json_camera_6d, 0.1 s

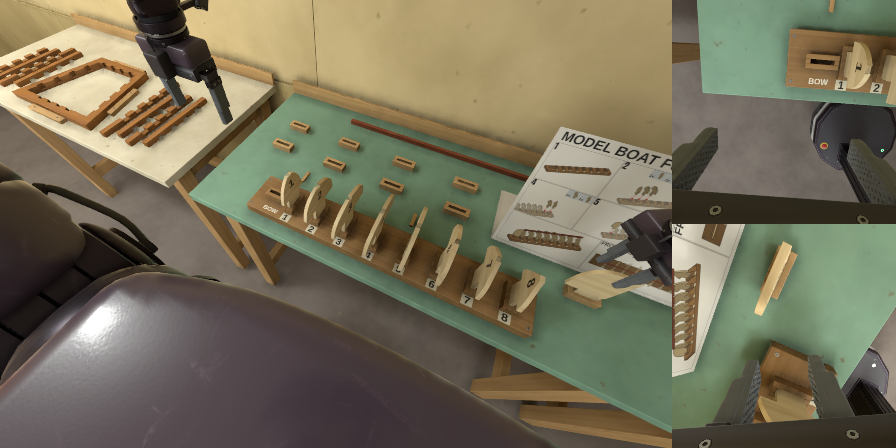R 516 86 493, 0 54 84, 5 84 -53, 40. L -260 -226 517, 0 54 84, 88 40 -25, 110. Base. Head 28 57. Camera 646, 0 -54 -84
{"right": {"position": [0.516, 0.086, 0.493], "rotation": [0.999, -0.045, 0.025, 0.051, 0.843, -0.535], "gripper": 0.040}, "left": {"position": [-0.260, -0.226, 0.517], "rotation": [0.472, -0.744, 0.473, 0.882, 0.397, -0.255], "gripper": 0.110}, "base": [0.000, 0.000, 0.000], "head": [0.491, 1.003]}

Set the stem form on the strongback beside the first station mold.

{"right": {"position": [0.542, 0.088, 0.501], "rotation": [0.985, 0.147, -0.095, -0.175, 0.833, -0.525], "gripper": 0.040}, "left": {"position": [-0.260, -0.226, 0.517], "rotation": [0.472, -0.744, 0.474, 0.882, 0.396, -0.256], "gripper": 0.110}, "base": [0.000, 0.000, 0.000], "head": [0.491, 1.003]}
